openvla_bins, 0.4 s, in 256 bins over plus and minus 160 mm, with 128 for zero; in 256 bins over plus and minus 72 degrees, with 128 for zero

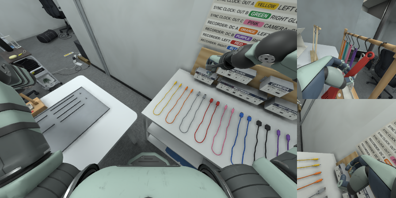R 299 -142 505, 2 43 90, 8 -90 42, 7, tips 15 25 90, 15 53 92, 6 36 62, -8 34 56. L -738 -28 457, -74 -18 64, 57 -67 48, 11, tips 12 -27 104, 20 -51 105, 6 -51 105, -8 -36 47. Base. Head 0 55. Camera 619, 0 -57 -82

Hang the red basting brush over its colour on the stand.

128 128 128 128 128 128 22 128 128 128 128 128 128 128 128 128 128 128 128 117 125 139 126 126 122 0 129 127 127 128 128 128 128 129 128 128 128 128 128 128 128 128 128
